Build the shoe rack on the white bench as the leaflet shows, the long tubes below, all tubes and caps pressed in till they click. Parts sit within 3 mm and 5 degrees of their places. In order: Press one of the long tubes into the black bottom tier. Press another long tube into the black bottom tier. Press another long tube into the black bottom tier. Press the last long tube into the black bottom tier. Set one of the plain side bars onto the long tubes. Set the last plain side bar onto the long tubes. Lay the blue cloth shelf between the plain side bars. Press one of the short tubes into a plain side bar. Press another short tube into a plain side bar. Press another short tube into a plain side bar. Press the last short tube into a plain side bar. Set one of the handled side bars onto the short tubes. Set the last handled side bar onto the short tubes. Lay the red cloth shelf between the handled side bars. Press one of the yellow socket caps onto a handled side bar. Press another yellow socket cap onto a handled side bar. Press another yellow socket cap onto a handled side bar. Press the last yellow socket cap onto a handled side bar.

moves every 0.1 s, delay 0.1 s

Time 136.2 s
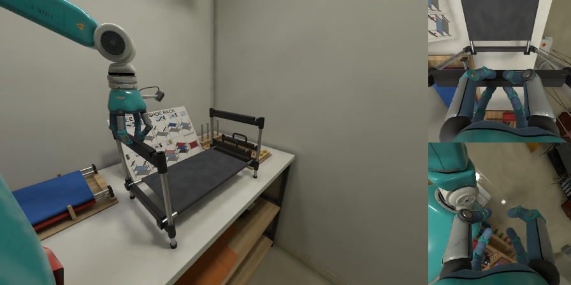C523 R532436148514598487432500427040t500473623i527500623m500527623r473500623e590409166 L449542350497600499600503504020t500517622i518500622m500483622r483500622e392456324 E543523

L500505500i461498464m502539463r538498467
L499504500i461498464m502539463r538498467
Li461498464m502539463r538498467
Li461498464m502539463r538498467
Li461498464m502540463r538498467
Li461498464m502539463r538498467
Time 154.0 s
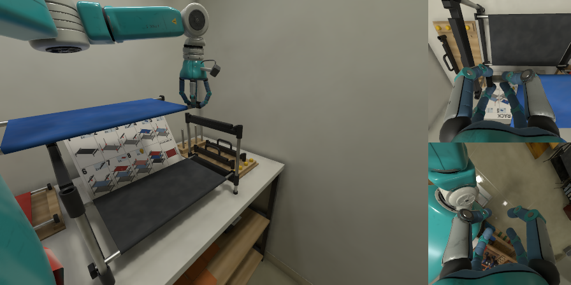C523 R532436148514598487432500427040t500473623i527500623m500527623r473500623e590409166 L488524384495599510504510401019t500514620i524500622m500482622r491500622e424480346 E543523

L547501502
L546503502499500501500
L543505501
L534508501499500502500
L521510500
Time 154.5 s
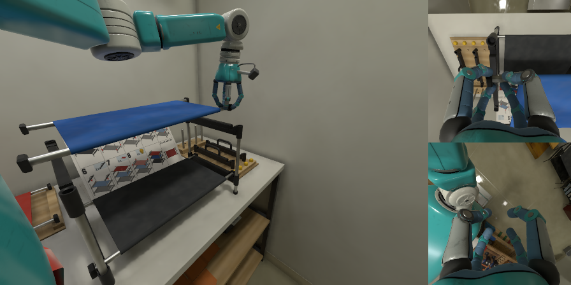C523 R532436148514598487432500427040t500473623i527500623m500527623r473500623e590409166 L515527386493599508504509400019t500515620i524500622m500482622r491500622e454483348 E543523

L509510500
L502508499
L499504499
L499501499
hold
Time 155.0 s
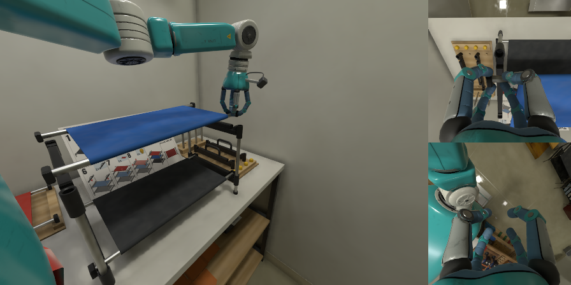C523 R532436148514598487432500427040t500473623i527500623m500527623r473500623e590409166 L517531386493599508504509400019t500514620i524500622m500482622r491500622e457485347 E543523

hold
hold
L500500498499500501500
L501502497499501500500
L501503496
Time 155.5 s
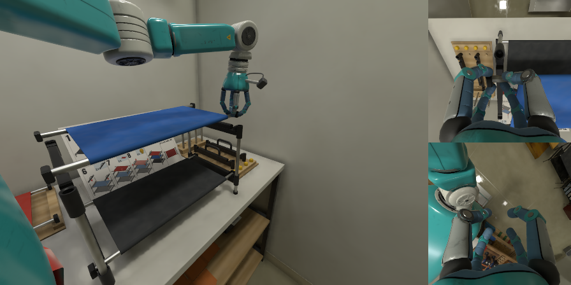C523 R532436148514598487432500427040t500473623i527500623m500527623r473500623e590409166 L518532385494600508503508400019t500514620i524500622m500482622r491500622e457485347 E543523

L500504496
L500505497500500500500
L500505498
L499503499500500500500
L499502499501500500500
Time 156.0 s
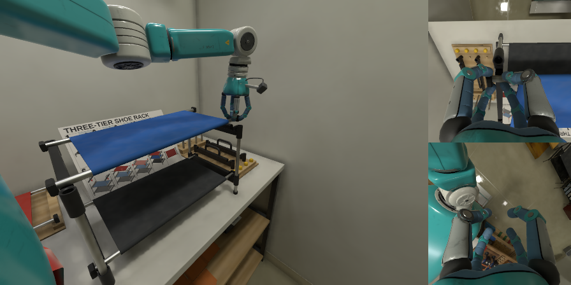C523 R532436148514598487432500427040t500473623i527500623m500527623r473500623e590409166 L518535384496600509503509400019t500514620i524500622m500482622r491500622e455487347 E543523

L499502499
hold
L500499499
L500499499
hold
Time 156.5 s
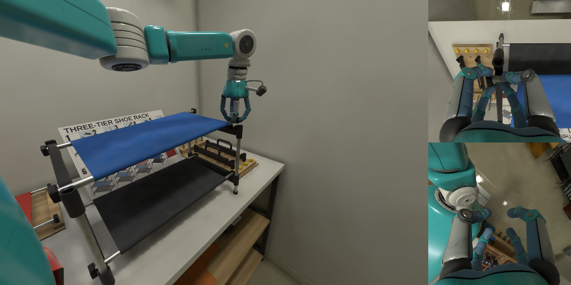C523 R532436148514598487432500427040t500473623i527500623m500527623r473500623e590409166 L518537384496599510503510401019t500514620i524500622m500482622r491500622e455488347 E543523

hold
hold
L500498499500500500500t500491492i453500453r524500478
Lt500517498r493500498
Lt500518496r489500499
